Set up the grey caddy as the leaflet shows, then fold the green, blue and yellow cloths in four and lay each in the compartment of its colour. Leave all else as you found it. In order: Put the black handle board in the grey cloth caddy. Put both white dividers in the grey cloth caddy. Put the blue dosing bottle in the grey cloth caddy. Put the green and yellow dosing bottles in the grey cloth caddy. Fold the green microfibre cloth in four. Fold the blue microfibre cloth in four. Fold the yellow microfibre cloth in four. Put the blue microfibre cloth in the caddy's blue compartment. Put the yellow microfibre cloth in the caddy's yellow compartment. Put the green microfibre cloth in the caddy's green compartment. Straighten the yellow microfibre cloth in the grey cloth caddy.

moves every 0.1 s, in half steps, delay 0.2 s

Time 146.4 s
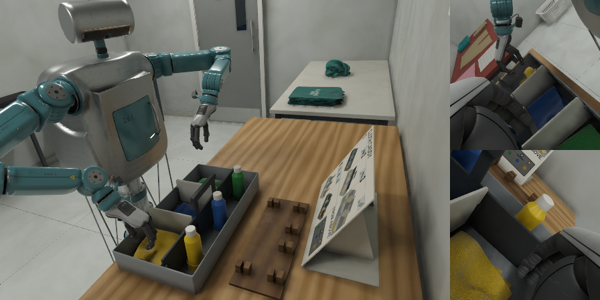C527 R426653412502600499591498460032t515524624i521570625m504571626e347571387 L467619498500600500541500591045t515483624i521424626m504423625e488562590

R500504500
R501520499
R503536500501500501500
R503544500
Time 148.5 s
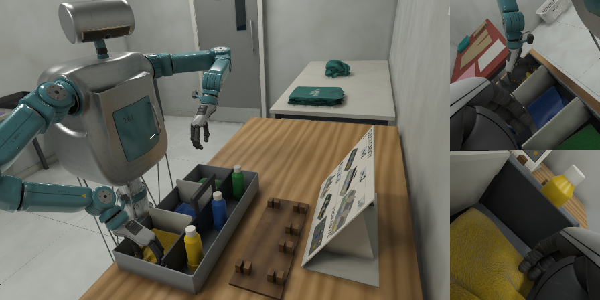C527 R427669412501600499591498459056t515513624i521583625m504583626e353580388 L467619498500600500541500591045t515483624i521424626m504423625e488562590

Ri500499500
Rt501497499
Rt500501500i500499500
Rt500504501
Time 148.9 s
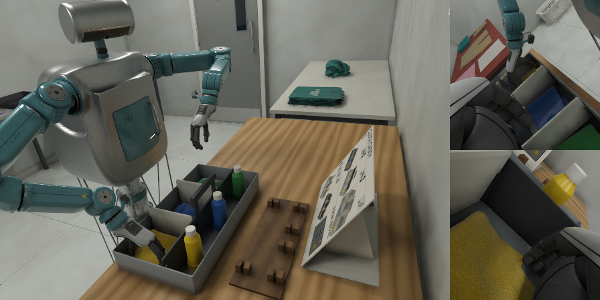C527 R427669412501600500591499460095t515486622i521596625m504596625e353580388 L467619498500600500541500591045t515483624i521424626m504423625e488562590

Rt500506501
Rt501507501
Rt501508501
Rt501508501
Rt500507501
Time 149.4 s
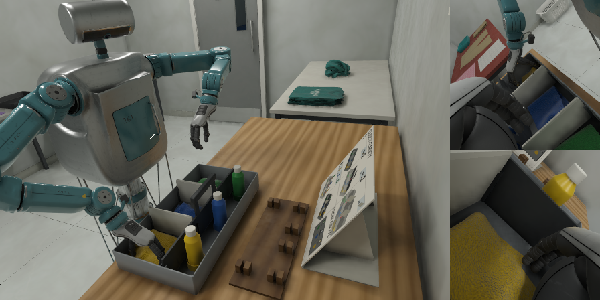C527 R426669412501600500591499460090t515490622i521595625m504596625e353580388 L467619498500600500541500591045t515483624i521424626m504423625e488562590

Rt500506501
Rt500506501
Rt500506501
hold
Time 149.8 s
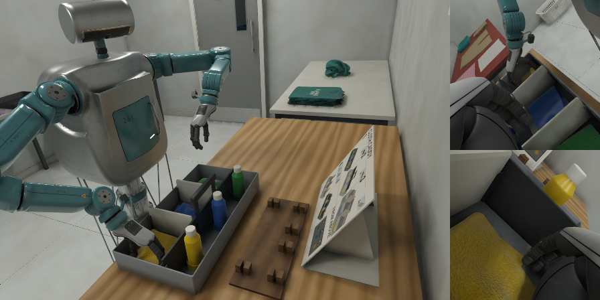C527 R426669412501600500591499460084t515497623i521595625m504596625e353580388 L466619498500600500541500591045t515483624i521424626m504423625e488562590

hold
R501480499t500506501
R501456499
R503440497t500501500
R504436498t500497500
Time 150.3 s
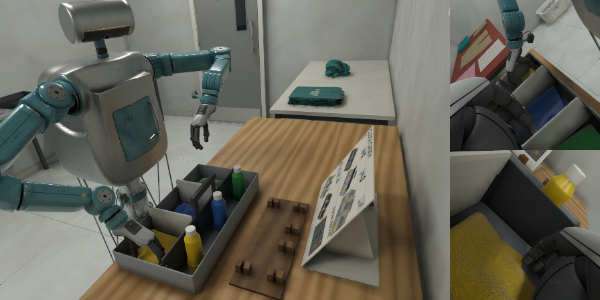C527 R426668412501600500591499459080t515501624i521595625m504596625e353579388 L467619498500600500541500591045t515483624i521424626m504423625e488562590

R504444498t500496500
R503456497
R501474499t500498500
hold
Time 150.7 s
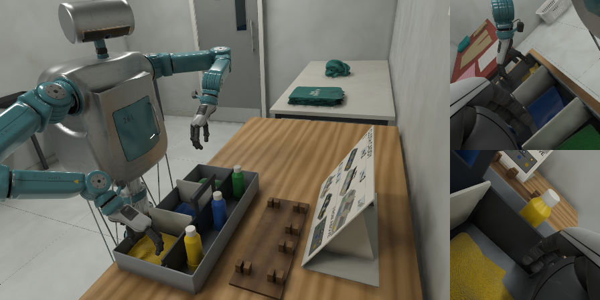C527 R427655412501600500591499459080t515500625i521595625m504596625e349573387 L467619498500600500541500591045t515483624i521424626m504423625e488562590

hold
hold
R500500500t500505500i500493500m500494500
Rt500511500i500488500m500488500
Rt500511500i500487500m500487500
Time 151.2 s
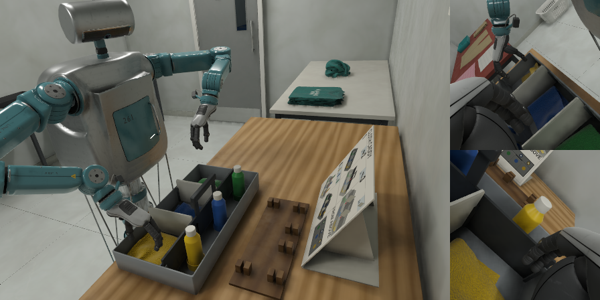C527 R427652412501600500591498459082t515498624i521595625m504595625e348571387 L467619498500600500541500591045t515483624i521424626m504423625e488562590

Rt500511500i500487500m500488500
Rt500510500i500488500m500488500
Rt500510500i500488500m500488500
Rt500510500i500488500m500488500
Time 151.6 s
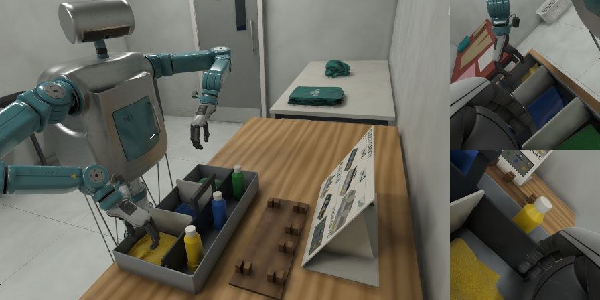C527 R427652412501600500591499459053t515511625i521578625m504580625e348571387 L467619498500600500541500591045t515483624i521424626m504423625e488562590

Rt500510500i500489500m500489500
Rt500510500i500495500m500496500
Rt500510500i500496500m500495500
Rt500503499i500497499m500498500
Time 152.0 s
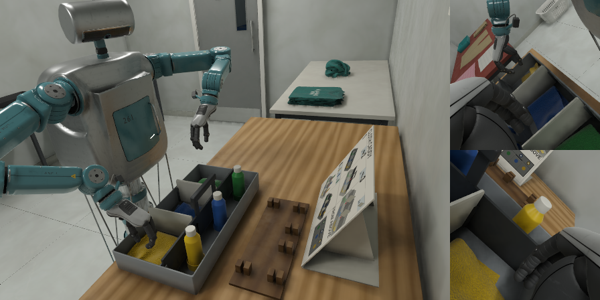C527 R427652412501600500591499459026t515524625i521564625m504565625e348571387 L467619498500600500541500591045t515483624i521424626m504423625e488562590

Rt501511496i499490497m500494498
Rt500501500i499500500m500501500
Rt500508498i500497499m500498499
Rt501514496i500493498m500496499
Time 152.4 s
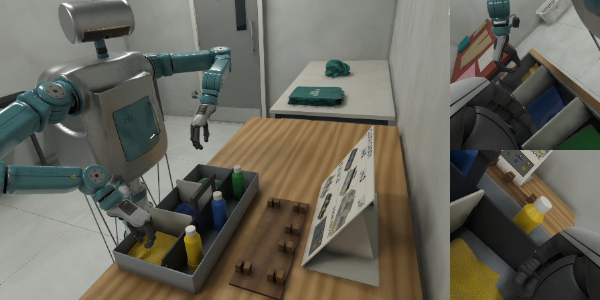C527 R427652412501600500591499459010t516534623i521557624m504561624e348571387 L467619498500600500541500591045t515483624i521424626m504423625e488562590

Rt500497501i500502501m500501501
Rt500501500i500500501m500499500
Rt499491503i500507502m500502501
R500498500m500501501
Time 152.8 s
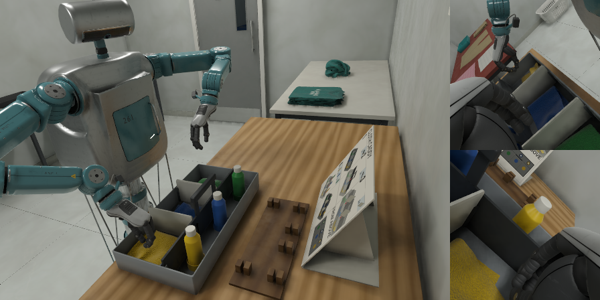C527 R427652412501600500591499459005t516538622i521556624m504560624e348571387 L467619498500600500541500591045t515483624i521424626m504423625e488562590

hold
hold
hold
R499506499
R498516496
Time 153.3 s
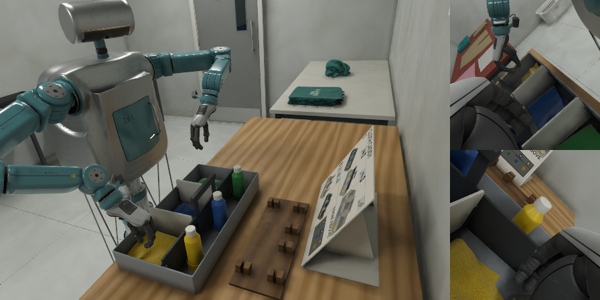C527 R427651412501600500591499459014t515532624i521561625m504561625e348571387 L467619498500600500541500591045t515483624i521424626m504423625e488562590

R497524494
R497526494
R497526494
R497524494
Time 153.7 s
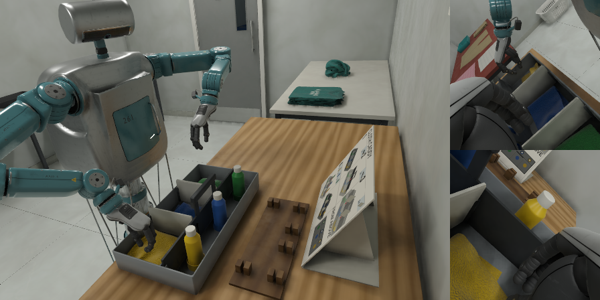C527 R427655411501600500591499459014t515532624i521561625m504561625e348572387 L467619498500600500541500591045t515483624i521424626m504423625e488562590

R496524493
R496524493
R496524496
R498524496
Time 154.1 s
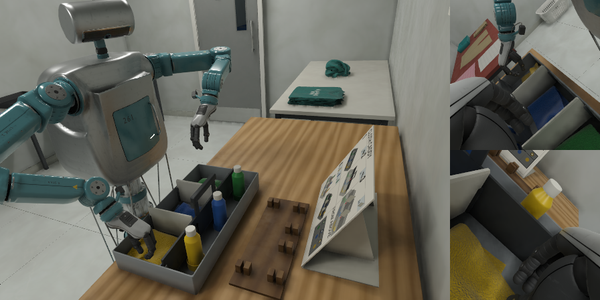C527 R426660409501600500591499459014t515532624i521561625m504561625e349574388 L467619498500600500541500591045t515483624i521424626m504423625e488562590

R500522497
R500520500
R499518501
R500518500
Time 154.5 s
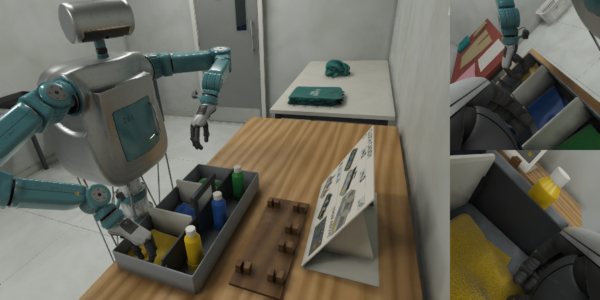C527 R426665409501600500591499459014t515532624i521561625m504561625e350576388 L467619498500600500541500591045t515483624i521424626m504423625e488562590

R500518500
R500518500
R500514500
hold
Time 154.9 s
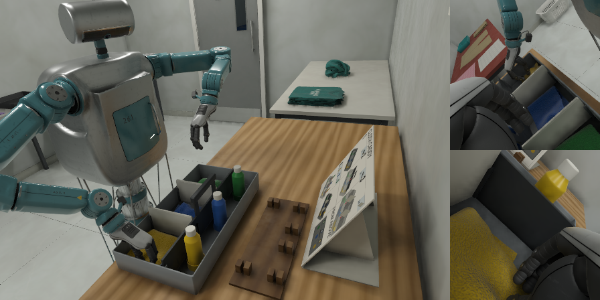C527 R426669409502600500591498460014t515532624i521561625m504561625e351578388 L467619498500600500541500591045t515483624i521424626m504423625e488562590

hold
R499508499i501500500
hold
Rt500501500
R500506500
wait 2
R507506498
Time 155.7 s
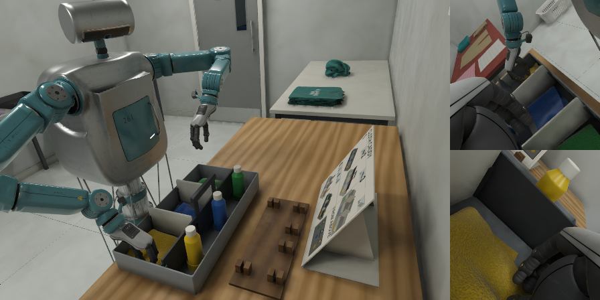C527 R426669409501600500591499459014t515532624i521561625m504561625e351579388 L466619498500600500541500591045t515483624i521424626m504423625e488562590

R516506498e518504498
R520506500t501502500i500501501m501500500
R521508498
R521508498t503505499
R524508498t505508499i500500499m499500500
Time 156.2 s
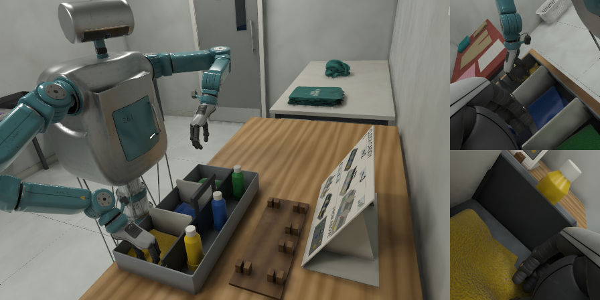C527 R428669409501600500591499460018t513529625i522561625m504561625e354579388 L466619498500600500541500591045t515483624i521424626m504423625e488562590

R523508499t505510498m499500500
R520508500t506511498
R514508500t507512498
Rt507512498
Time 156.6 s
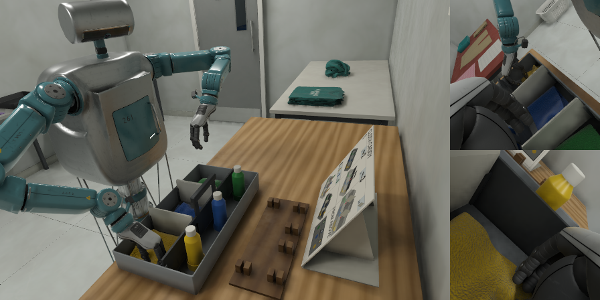C527 R431669409501600500591499460020t512526625i521561625m504561625e356580388 L466619498500600500541500591045t515483624i521424626m504423625e488562590

Rt508513498
Rt508513497
Rt508513497
Rt508512497
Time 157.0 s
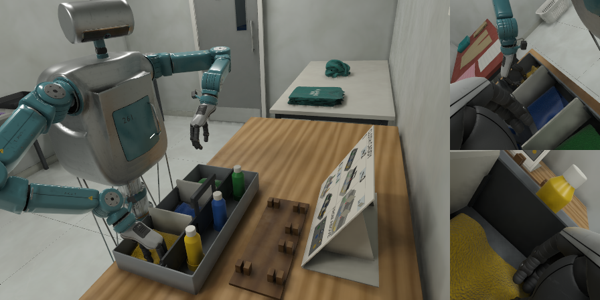C527 R433669409500600500591500460017t513529625i522561625m504561625e357581388 L466619498500600500541500591045t515483624i521424626m504423625e488562590

Rt507512497
hold
Rt505508498
Rt505506498
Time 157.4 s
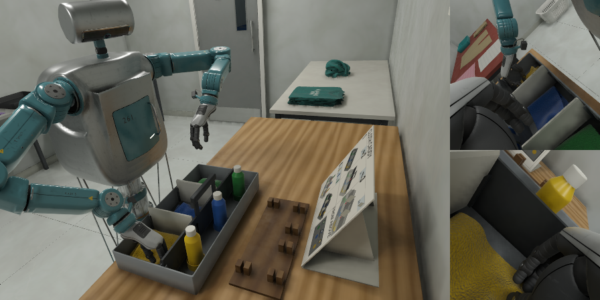C527 R433669409501600500591499460011t516536624i522561625m504561625e357581388 L466619498500600500541500591045t515483624i521424626m504423625e488562590

Rt504504499
R504504498
R503486500t503503499
R503466500t503502500
R503454500t499497501
R500456500t496494501
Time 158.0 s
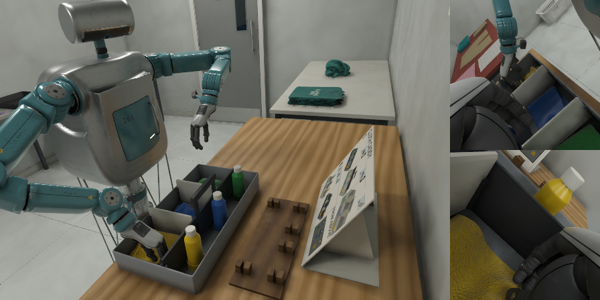C527 R433667409501600500591499460008t519539623i522561625m504561625e357580388 L467619498500600500541500591045t515483624i521424626m504423625e488562590

R500474500
hold
hold
hold
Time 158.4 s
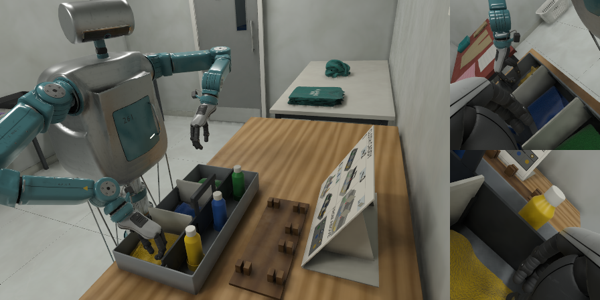C527 R434660409501600500591498460012t517534624i522561625m504561625e355577387 L467619498500600500541500591045t515483624i521424626m504423625e488562590

R496474502t499496501i500503501m500503500 L500496500
R490444504t499491501i500508501m500509500 L500492500
R490416507t499486500i500513500m500514500 L500488500
R499402507t500488500i500512500 L500488500
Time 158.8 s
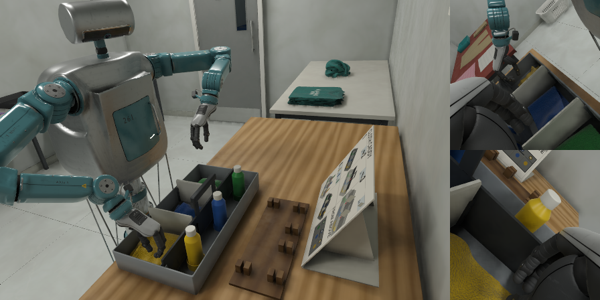C527 R433656409501600499591498459017t515531624i522563625m504563625e354575387 L467619498500600500541500591045t515483624i521424626m504423625e488562590

R524398509 L500486500
R550404509 L500484500
R565410507 L503486500
R569414505 L501486501
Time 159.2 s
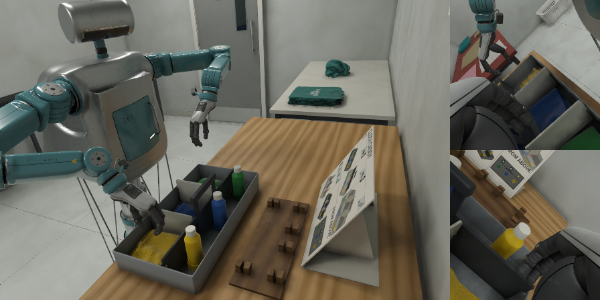C527 R436636411502600499591498459043t515518625i522576626m504576625e349568387 L466616498500600500541500591045t515483624i521424626m504423625e488561590

R568416507e566494491 L500488500
R564420505 L499490499
R551438504 L500492500
R535458503 L500494500
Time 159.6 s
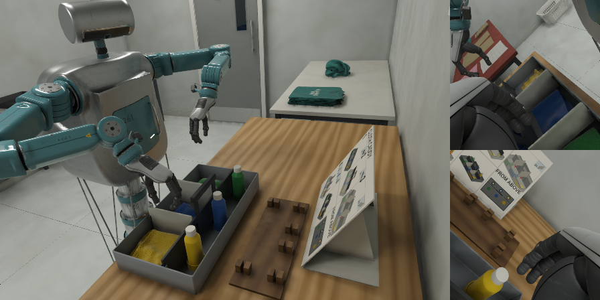C527 R450617412501600500591499460044t515517625i522576626m504576625e361568385 L467613498500600500541500591045t515483624i521424626m504423625e488560590

R517478502 L500496500
hold
R500502500
hold
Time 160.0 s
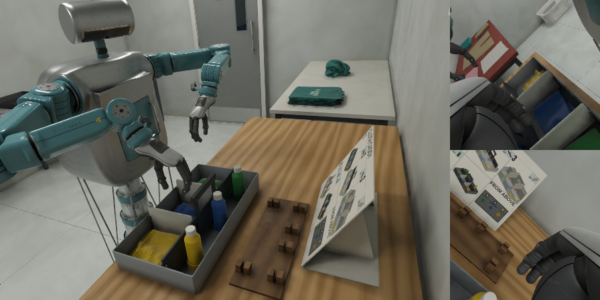C527 R456609413501600500591499460044t515517625i522576626m504576625e370567384 L467612498500600500541500591045t515483624i521424626m504423625e488559590

hold
hold
R500500500
hold
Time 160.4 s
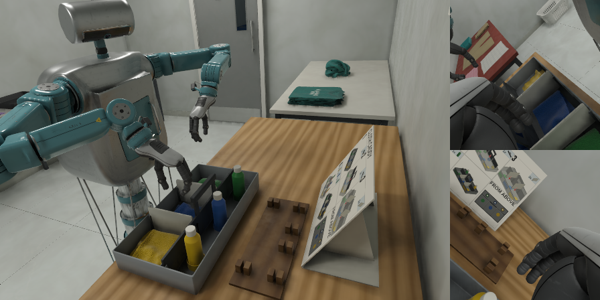C527 R456609413501600500591499459044t515517625i522576626m504576625e370567385 L467612498500600500541500591045t515483624i521424626m504423625e488559590

hold
hold
hold
hold
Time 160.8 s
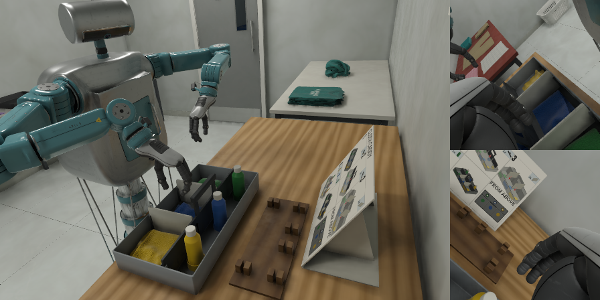C527 R456609413501600500591499459044t515517625i522576626m504576625e370567385 L467612498500600500541500591045t515483624i521424626m504423625e488559590

hold
hold
hold
hold
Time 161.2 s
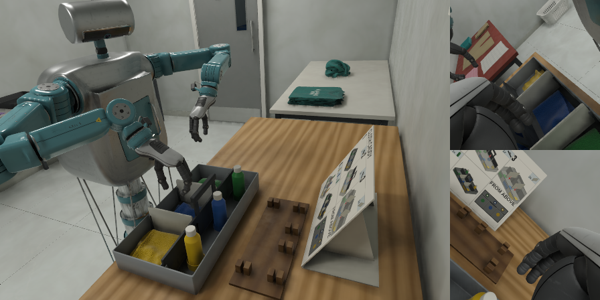C527 R456609413501600500591499459044t515517625i522576626m504576625e370567385 L467612498500600500541500591045t515483624i521424626m504423625e488559590

done
